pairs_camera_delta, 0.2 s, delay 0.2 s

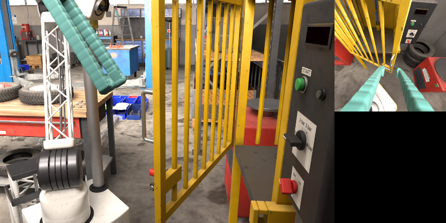R -153 -83 756, 52 84 15, -19 29 -94, 60. Camera 1304, 0 -96 -29

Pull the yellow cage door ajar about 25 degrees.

done
